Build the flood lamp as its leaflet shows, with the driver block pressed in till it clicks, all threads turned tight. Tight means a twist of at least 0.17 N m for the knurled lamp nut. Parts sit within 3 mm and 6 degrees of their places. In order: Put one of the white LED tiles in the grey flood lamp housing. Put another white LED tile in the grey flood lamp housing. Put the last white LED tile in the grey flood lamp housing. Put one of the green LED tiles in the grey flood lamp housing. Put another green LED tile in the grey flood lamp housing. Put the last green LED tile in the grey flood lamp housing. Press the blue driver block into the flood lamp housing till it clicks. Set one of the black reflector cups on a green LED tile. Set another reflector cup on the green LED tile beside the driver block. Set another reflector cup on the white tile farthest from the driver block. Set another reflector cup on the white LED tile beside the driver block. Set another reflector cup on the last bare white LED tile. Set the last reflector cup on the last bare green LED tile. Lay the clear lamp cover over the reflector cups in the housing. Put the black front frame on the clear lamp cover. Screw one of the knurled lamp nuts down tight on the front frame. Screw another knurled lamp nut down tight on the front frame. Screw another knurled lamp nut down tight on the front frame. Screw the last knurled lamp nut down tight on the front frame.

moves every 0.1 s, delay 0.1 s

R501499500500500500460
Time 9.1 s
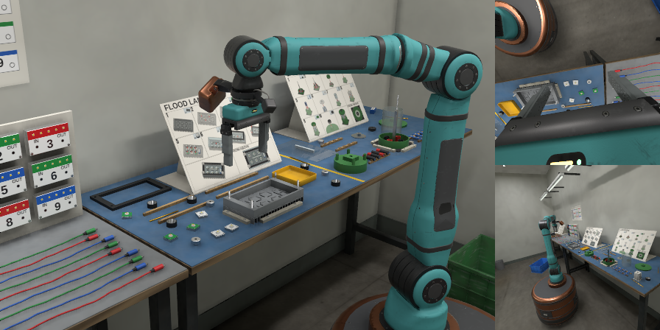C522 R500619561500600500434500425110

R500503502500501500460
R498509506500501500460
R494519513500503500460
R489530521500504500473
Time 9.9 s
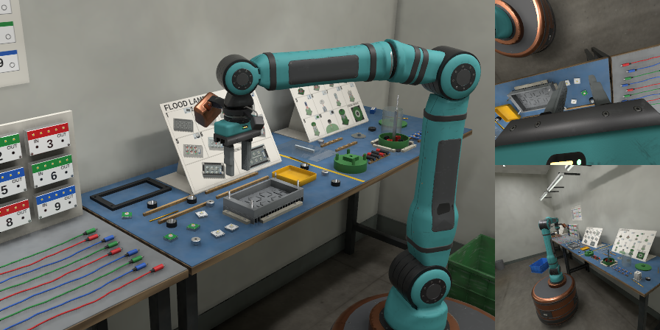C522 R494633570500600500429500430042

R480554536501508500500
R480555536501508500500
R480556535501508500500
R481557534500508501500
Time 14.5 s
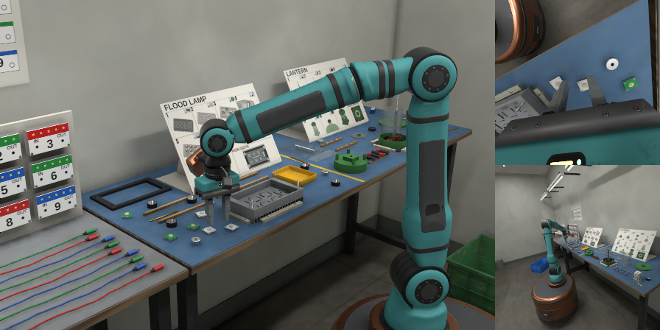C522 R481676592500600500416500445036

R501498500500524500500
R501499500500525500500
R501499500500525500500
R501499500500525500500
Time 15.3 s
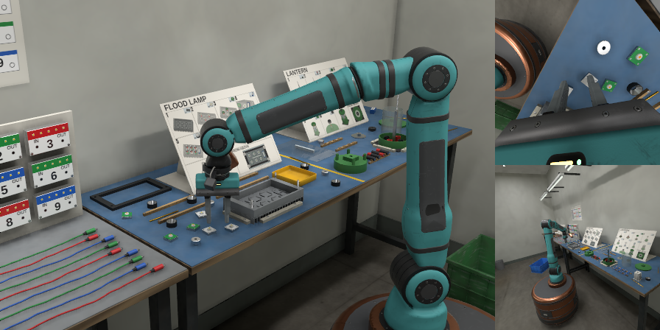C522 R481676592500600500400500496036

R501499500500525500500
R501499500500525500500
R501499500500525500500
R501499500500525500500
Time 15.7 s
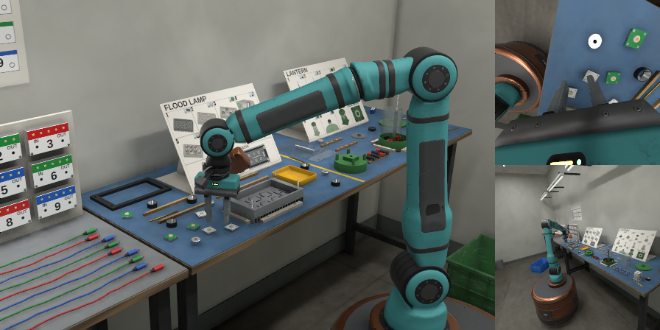C522 R481676592500600500403500523036

R501498500500525500500
R502498500500525500500
R502498500500525500500
R502499500500525500500
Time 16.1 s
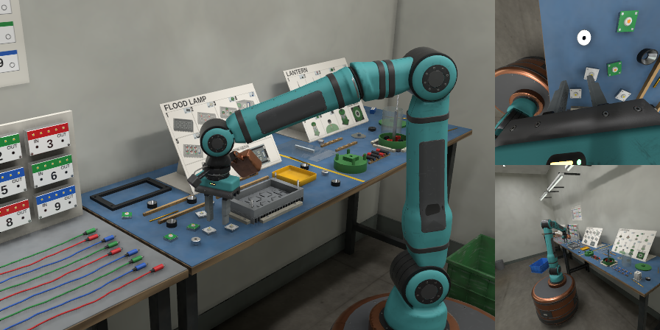C522 R481676592500600500412500548036

R501499500500525500500
R501499500500525500500
R501499501500523500500
R501498501500521500500
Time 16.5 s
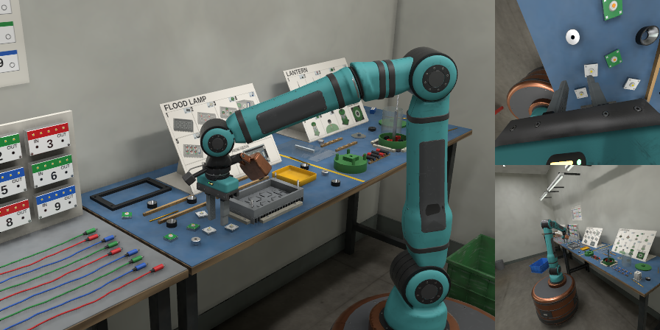C522 R481676592500600500428500570036

R501498501499515500500
R501498500
hold
hold
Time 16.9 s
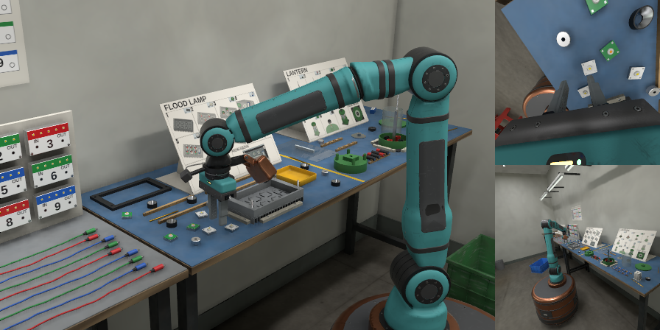C522 R481676592500600500443500582036

hold
R495499505501496500500
R488500509501493500500
R483500513501491500500
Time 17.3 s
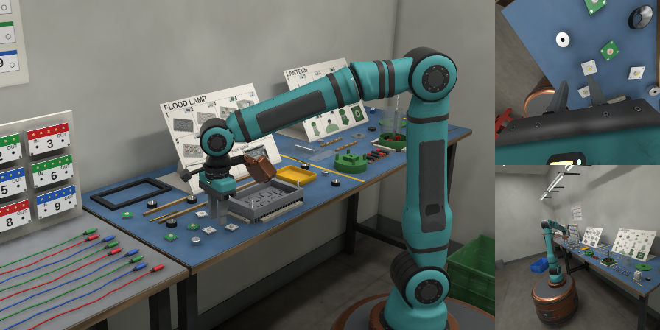C522 R481676592500600500442500581036

R482501513500491500500
R488500510500493501500
R493499506500496501500
hold
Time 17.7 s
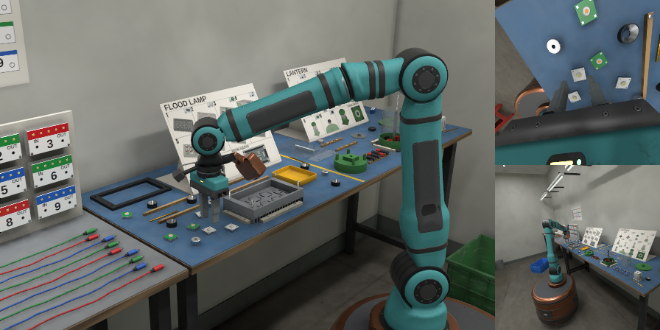C522 R476676596500600500435500576036

hold
R501499500
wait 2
R502504499
R502511499
R502518499
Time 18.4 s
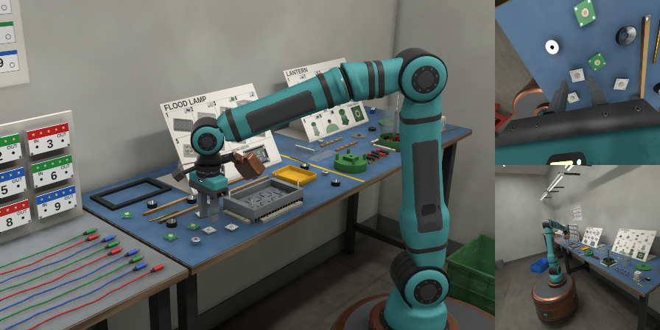C522 R475676596500600500434500575036

R502522499
R502520500
R502516500
R502509500
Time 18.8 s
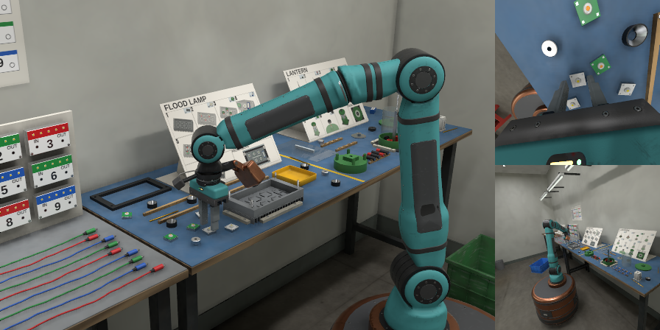C522 R475683596500600500434500575036

hold
hold
hold
hold
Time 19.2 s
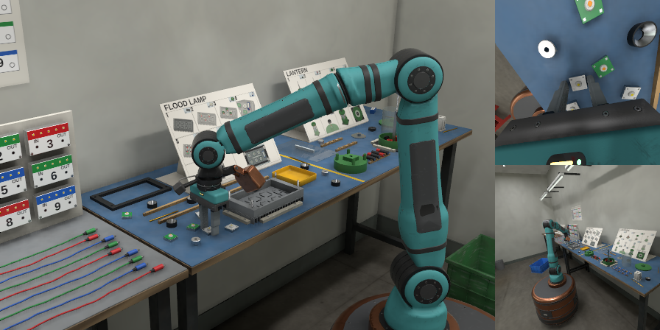C522 R476685596500600500434500575036

R501499500500500500464
hold
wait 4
R501490500
R501479500
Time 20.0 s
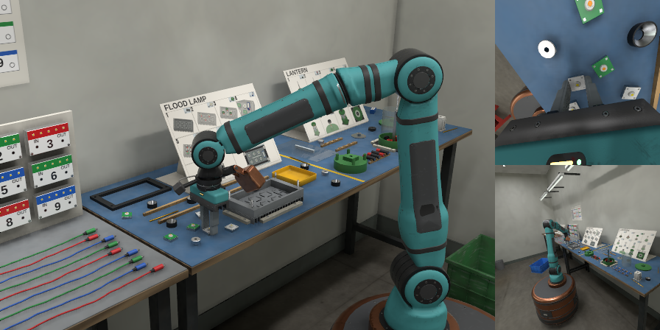C522 R476685596500600500434500575027

R503462502
R505448505
R514444517
R524447530500499500500
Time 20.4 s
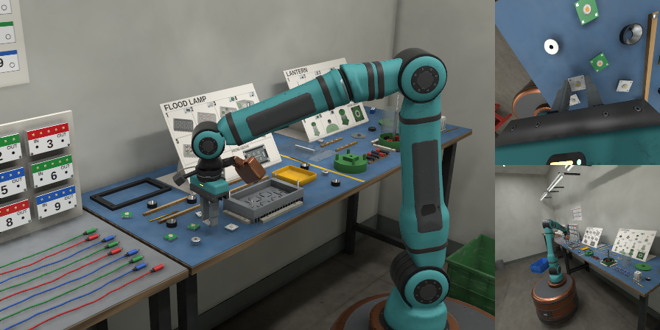C522 R476677596500600500434500575027

R535460545500498500500
R541472554500497500500
R545484558
R546492560500497499500
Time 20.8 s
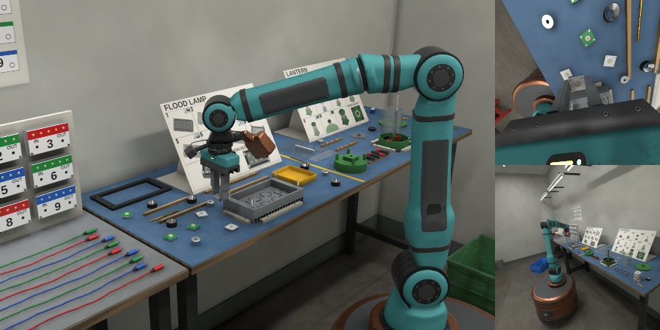C522 R484663607500600500433500574027

R547497561
R547499562501497499500
R548501562501497500500
R548503561501497500500
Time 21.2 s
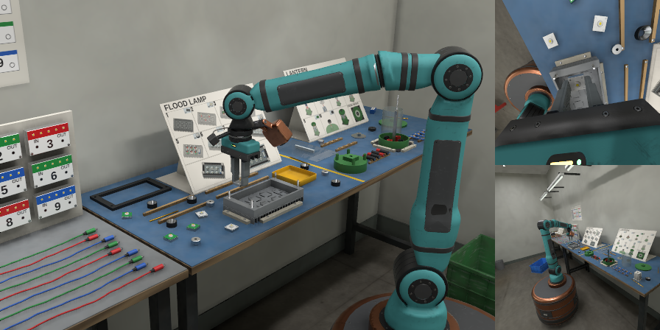C522 R498661625500600499431501572027

R545509558501497500500
R540515552
R528520537
R517522521
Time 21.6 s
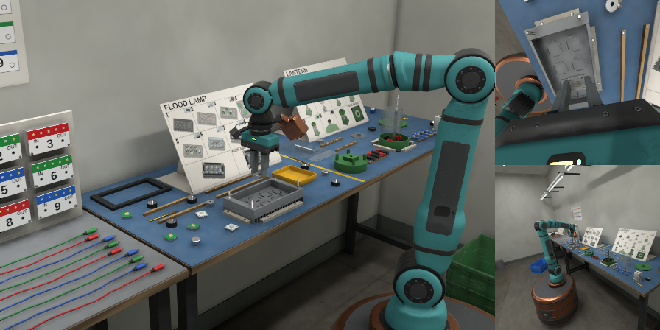C522 R510663641500600499429501570027

R508517509
hold
hold
hold
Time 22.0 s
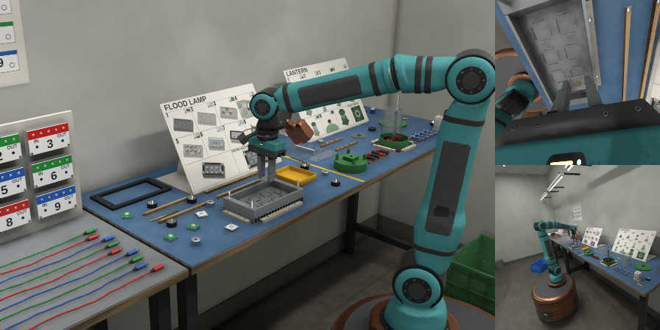C522 R515669649500600500428500570027

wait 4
R500499499
hold
hold
R500506499500499500500
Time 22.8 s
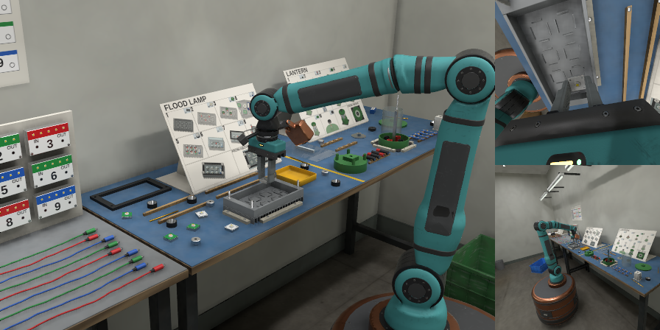C522 R515669649500600500428500570027

R500512500
R500520500
R500524500
R500522499
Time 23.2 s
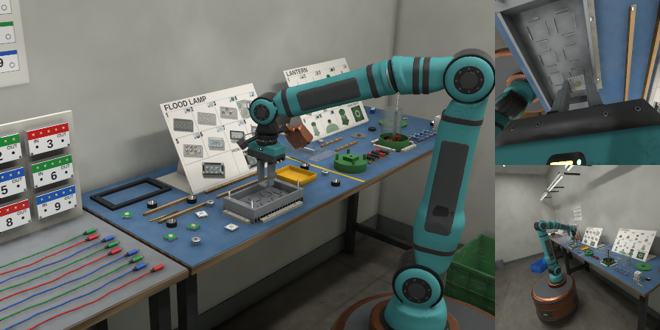C522 R515673649500600500428500569027

R501517499
R501512499
R501508500
R501505500
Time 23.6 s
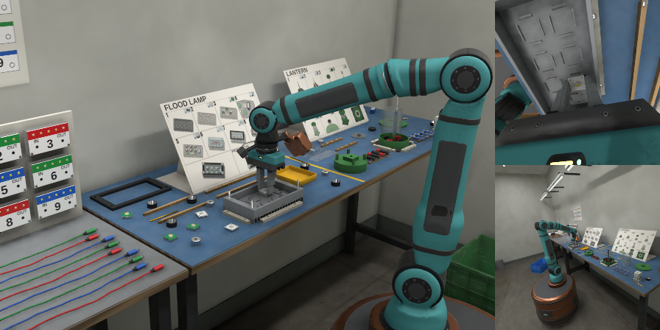C522 R515679649500600500428500569027

hold
hold
hold
hold
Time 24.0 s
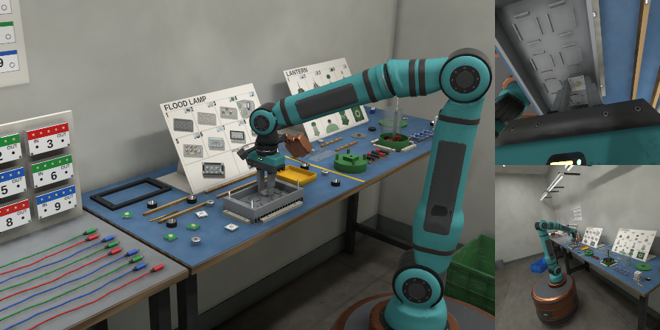C522 R515680649500600500428500569027

R500499499500499500510
R500499499500499500509
hold
R501499500
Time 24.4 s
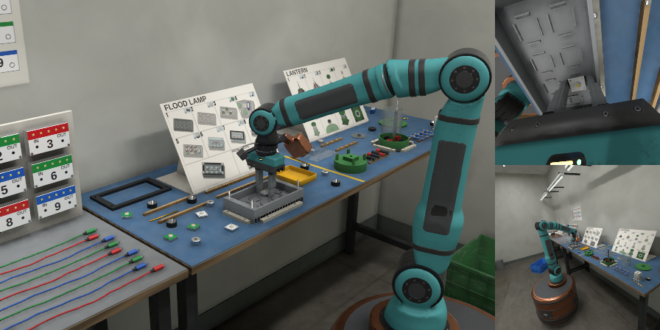C522 R515680649501600500427500569036

hold
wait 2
R501490499
R500480499
R495465496500496501500
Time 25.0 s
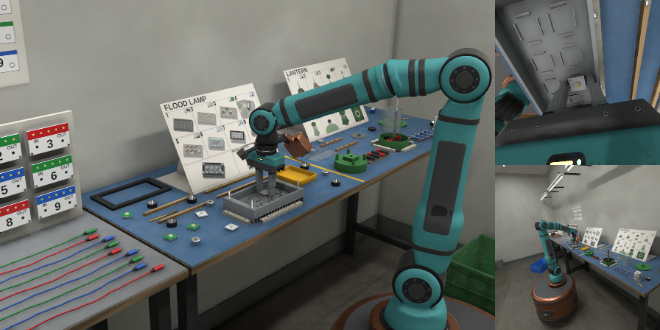C522 R515679649501600500427500569036

R488455492500491501500
R473456483500480500500
R458463475500469500500
R445475467500460500500
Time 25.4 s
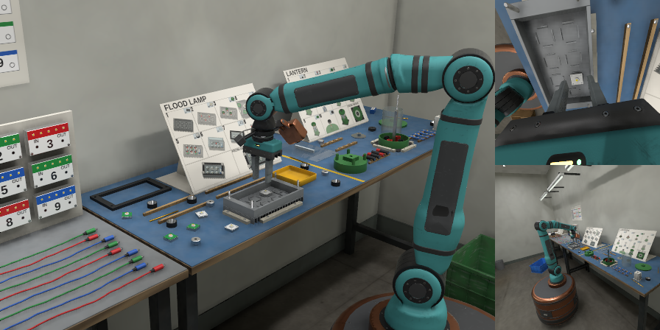C522 R510667646500600500420500560036

R438485463500455500500
R437493461499453500500
R436498461499453501500
R436504461499453501500
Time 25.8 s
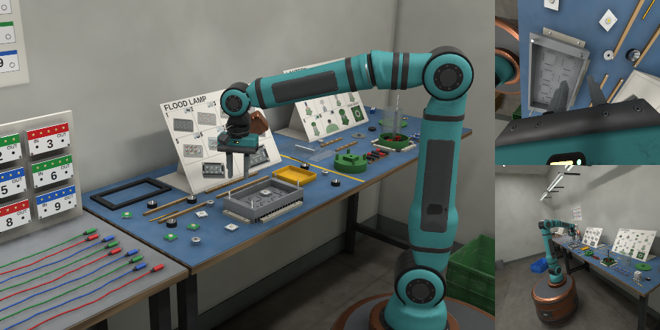C522 R492662635501600501402501517036

R438511462499454501500
R446522466499460501500
R457531473499468501500
R473534483499480501500
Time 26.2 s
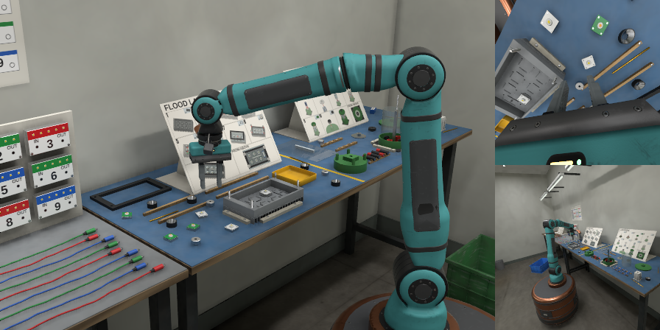C522 R473666624501600500404501471036

R486530491500489501500
R495520497
R500510499
hold
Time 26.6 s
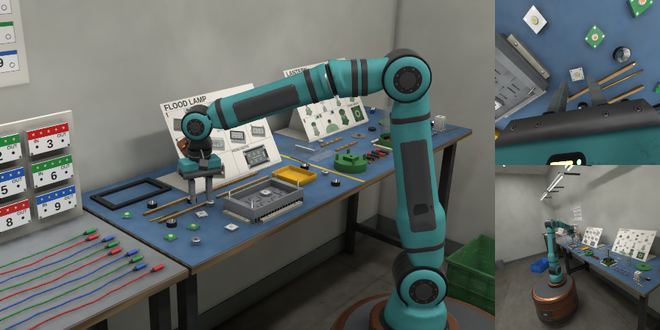C522 R468675621500600500409500458036

hold
hold
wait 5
R501504501500500500504
R501511501
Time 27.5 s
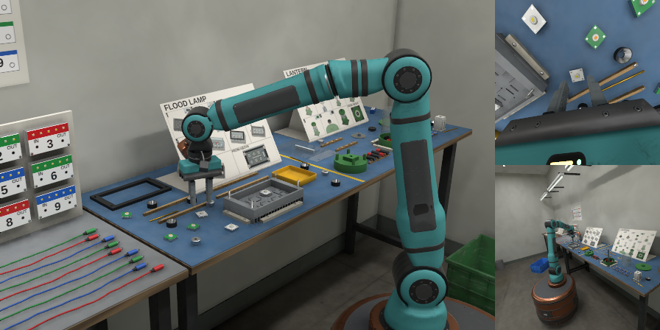C522 R468676621500600500409500458036

R502518501
R501522501
R502520500
R502517500
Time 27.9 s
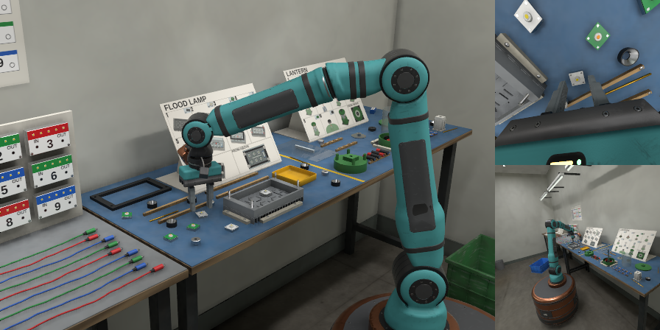C522 R468681621500600500409500458040

R501510500
hold
hold
hold
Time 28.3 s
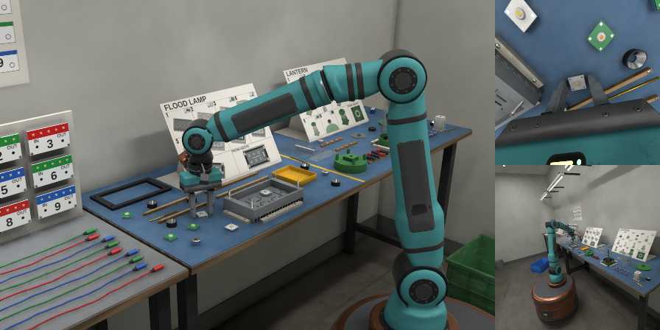C522 R468685621500600500409500458040

hold
R501499500499500501460
hold
hold
R501499500500500500500
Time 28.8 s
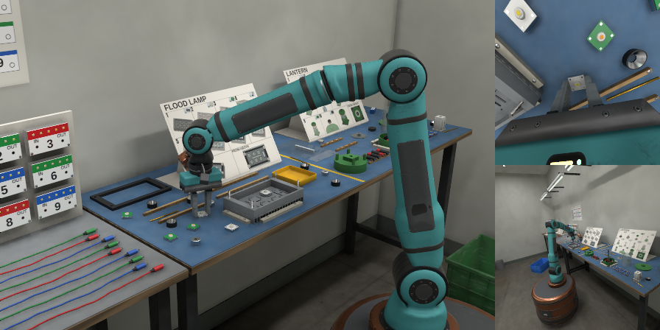C522 R468685621500600499409499458027

hold
hold
hold
R501490500
R502481500
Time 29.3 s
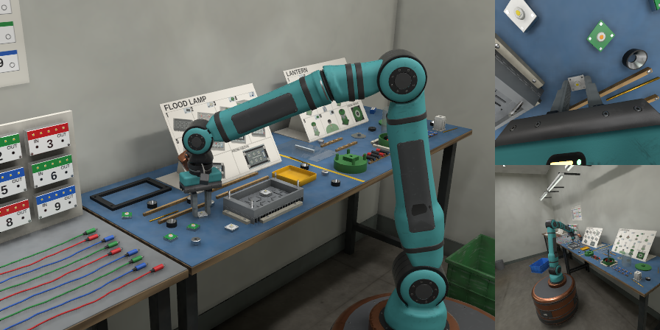C522 R468685621500600500409500458027

R503464501
R507452501500499500500
R519446504500496500500
R534448508500492500500
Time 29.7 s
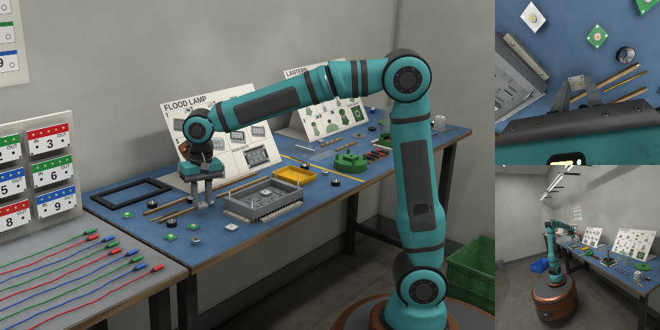C522 R469675621500600500409500458027

R551459512500489500500
R562471514500487500500
R568484515500485500500
R571493516500484500500
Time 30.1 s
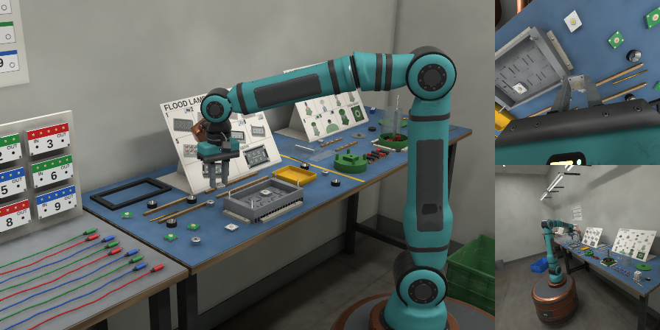C522 R481664624499600500414499449027

R571500516500484500500
R570506516500485500500
R563516514500486500500
R552525512501489500500
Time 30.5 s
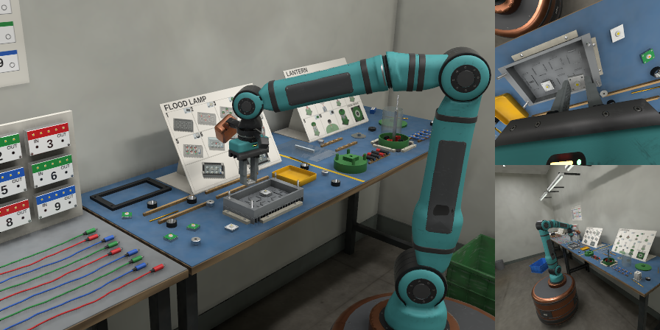C522 R504663630499600499425499434027

R535528508501492500500
R519526504
R508517501
R503509500
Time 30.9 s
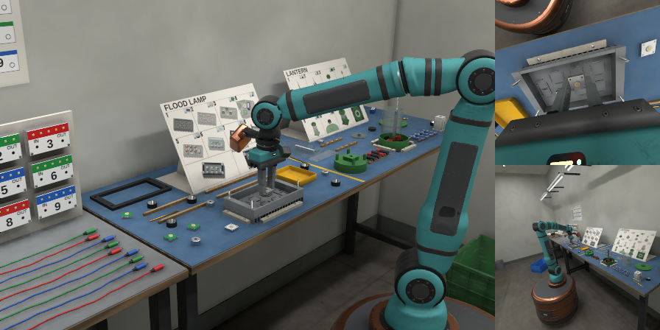C522 R515671632499600500431499428027

hold
hold
hold
R501506499500501499500
R500512499
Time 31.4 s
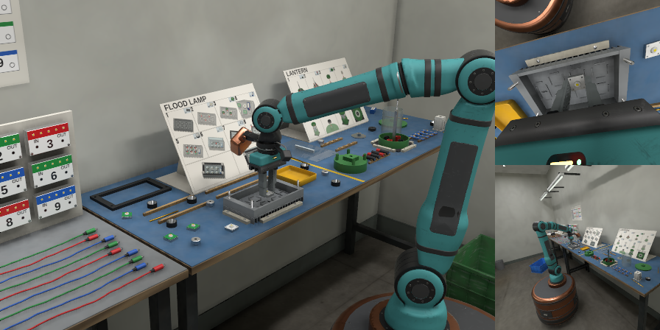C522 R515673632499600500431499428027

R500516499
R500516499
R501513499
R501510499
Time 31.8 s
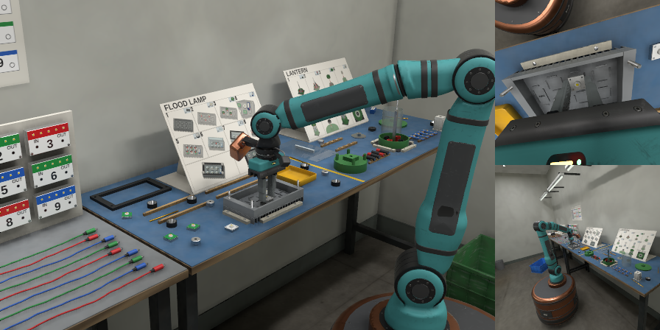C522 R515678632500600500430500428027

hold
R501502500
hold
hold
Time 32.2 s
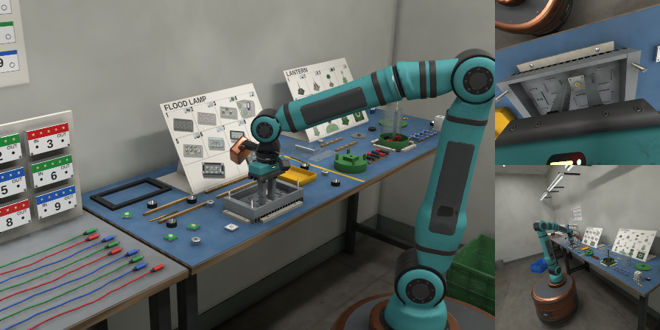C522 R515680632500600500430500428027

R501499500500500500510
R501499500500500500509
hold
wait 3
R501491500
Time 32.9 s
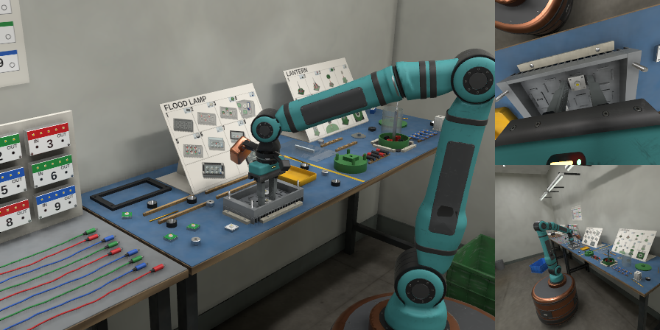C522 R515680632500600500430500428036

R500482499500501500500
R497468495500506500500
R492460489500514500500
R484460479500528500500
